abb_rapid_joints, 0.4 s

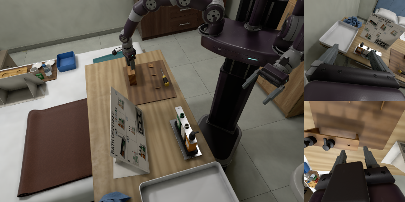R joints 66 63 23 61 0 33 140, 253 -629 182, 0 0 -100, 43 90 0, 55. L joints 13 -13 55 135 140 54 3, 370 137 424, 75 -37 -55, -44 -90 0, 94. Torso joints 961. Base. Camera 1046 122 1062, -52 -39 -76, -54 84 -7
T_ROB_R: MoveAbsJ [66.2,62.9,23.1,60.8,-0.3,33.2,139.7], vmax, fine, tool0;
T_ROB_R: g_MoveTo 55.0;
T_ROB_L: MoveAbsJ [12.7,-13.5,55.0,135.0,139.8,54.2,2.8], vmax, fine, tool0;
T_ROB_L: g_MoveTo 94.0;
Set_torso [961.3];
Set_base [0.0,0.0,0.0];

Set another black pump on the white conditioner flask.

T_ROB_R: MoveAbsJ [66.9,63.6,22.7,60.1,0.2,33.7,138.6], vmax, fine, tool0;
T_ROB_L: MoveAbsJ [11.4,-14.7,55.1,136.3,141.4,54.3,2.2], vmax, fine, tool0;
Set_base [-23.7,-28.8,0.0];
